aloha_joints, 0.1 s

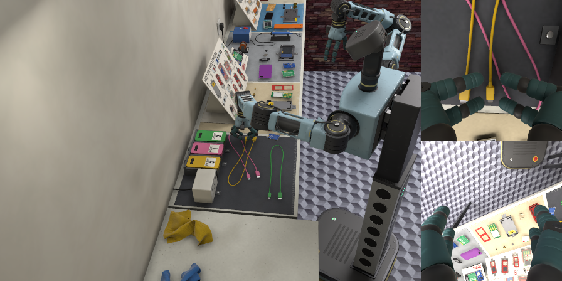R joints -16 100 55 123 -58 115 137, 310 -322 330, 0 0 -100, 0 100 0, 112, tips 19 -66 131, 19 66 131, -19 66 131, -19 -66 131. L joints 93 10 -118 59 -75 77 73, 550 104 20, -8 14 -99, 89 45 0, 18, tips 19 17 109, 19 -17 108, -19 -17 108, -19 17 108. Torso joints 679. Base. Camera -290 1287 1321, 50 -56 -66, -80 -59 -11
[1.619, 0.170, -2.064, 1.034, -1.311, 1.335, 1.277, 0.16, 0.019, 0.017, 0.109, 0.019, -0.017, 0.108, -0.019, -0.017, 0.108, -0.019, 0.017, 0.108, -0.278, 1.752, 0.958, 2.152, -1.010, 2.004, 2.390, 1.00, 0.019, -0.066, 0.131, 0.019, 0.066, 0.131, -0.019, 0.066, 0.131, -0.019, -0.066, 0.131, 0.679, 0.000, 0.000, 0.000]

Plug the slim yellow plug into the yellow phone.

[1.569, 0.095, -2.090, 0.932, -1.321, 1.368, 1.264, 0.18, 0.019, 0.018, 0.109, 0.019, -0.018, 0.109, -0.019, -0.018, 0.109, -0.019, 0.018, 0.109, -0.277, 1.753, 0.959, 2.153, -1.008, 2.004, 2.392, 1.00, 0.019, -0.066, 0.131, 0.019, 0.066, 0.131, -0.019, 0.066, 0.131, -0.019, -0.066, 0.131, 0.679, 0.000, 0.000, 0.000]
